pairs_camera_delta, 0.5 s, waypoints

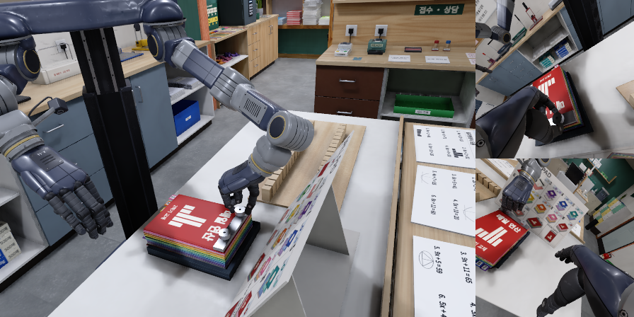R -281 103 597, 6 88 48, 90 15 -40, 96, tips 15 -12 123, 21 106 124, 4 106 125, -13 107 122, -28 104 102. L 5 115 767, 6 87 49, 97 6 -23, 10, tips 15 -29 124, 16 -64 126, 7 -44 63, -10 -43 56, -22 -42 51. Base. Camera 562, -6 -87 -48

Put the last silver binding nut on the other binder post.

R: position x=+0 y=+0 z=+0 rotation rx=+0.0 ry=+0.0 rz=+0.1 thumb thumb_x=+0 thumb_y=+0 thumb_z=+0 | L: position x=+1 y=+0 z=+1 rotation rx=-3.1 ry=-41.6 rz=-23.1 grip=+5 thumb thumb_x=+0 thumb_y=+4 thumb_z=+0 index index_x=+0 index_y=-4 index_z=+0 middle middle_x=+0 middle_y=+0 middle_z=+0 ring ring_x=+0 ring_y=+1 ring_z=+0 little little_x=+1 little_y=+1 little_z=+0 | base forward=+0 left=+0 turn_left=+0.0
